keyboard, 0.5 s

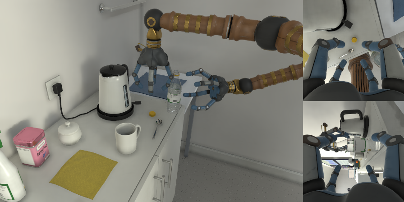R 207 507 963, -98 0 -19, 14 71 -69, 143, tips 0 -79 179, 84 0 179, 0 83 179, -84 0 179. L 17 461 906, 0 100 0, 11 0 99, 78, tips 0 48 179, 49 0 179, 0 -49 179, -49 0 179. Camera 619, 1 51 86, 100 -3 0

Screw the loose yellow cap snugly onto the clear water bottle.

R> a70 f10 s13 x15 thumb 0 -6 0 index -6 0 -1 middle 0 -6 -1 ring 6 0 -1 L> d2 f93 w1 x19 thumb 0 -5 -1 index -7 0 -2 middle 0 7 -2 ring 7 0 -2
